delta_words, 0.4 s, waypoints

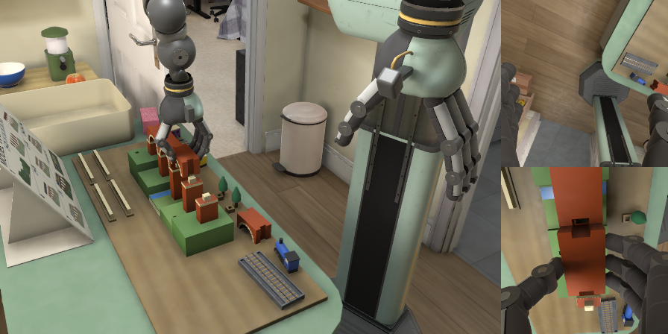R -137 555 951, 1 100 1, 87 -2 49, 36, tips 0 -28 144, 23 26 146, 0 26 146, -23 26 146. L 182 285 491, 0 100 0, -76 0 65, 126, tips 0 76 145, 23 -74 147, 0 -74 147, -23 -74 147. Base. Camera 729, 1 53 85, 100 -2 0

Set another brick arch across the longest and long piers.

R down 6 near 1 tipaway 0 close 15t500523492i500488497m500488497r500487496 L right 0 tipaway 0 B500500500
